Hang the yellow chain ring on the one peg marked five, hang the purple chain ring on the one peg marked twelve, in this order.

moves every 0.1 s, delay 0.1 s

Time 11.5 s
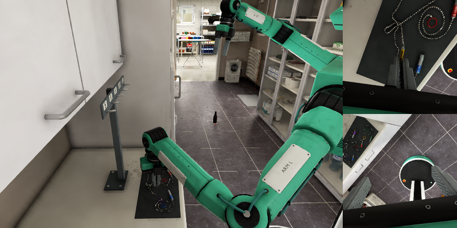C524 R558540513483598488554519582110e649519552 L485650416496600507596502529004e548614343

R484462465493488514500 L506445524515494509500e498492496
R484462465493488514500 L506446524515494508500e499500501
R484462465493488514500 L504445520515493508500e498502504
R484462465493487514500 L502444516516493509500e499502504
R485463464494487513500e482501480 L500444509516493509500e500503502
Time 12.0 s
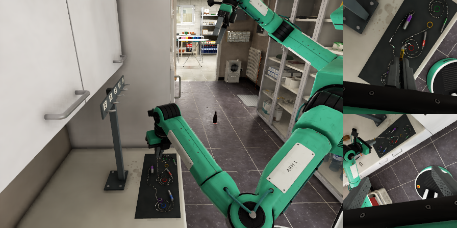C524 R549521495464589471528540587110e643515545 L487622427479593531591507541004e547610341

R487464466494489513500 L497444502516493508500e500503502
R488468470494490512500 L494445494517493507500e502506501
R490472476495491510500 L492446487517493507500e503506501
R494479481496493507500 L489448480516492507500e503506502
R496485486497496506500 L487450475516492507500
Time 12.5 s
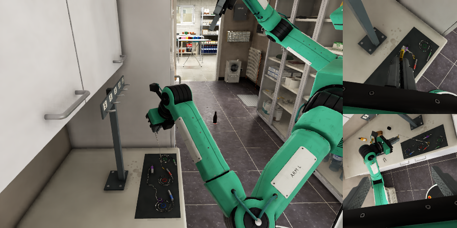C524 R541503478455576454501552585110e636514536 L484593427462576552584504554004e548612341

R499491493 L486452471516493506500
L486452470515493506500
L486451471515493506500
L487450472515492506500
L487448475515492506500
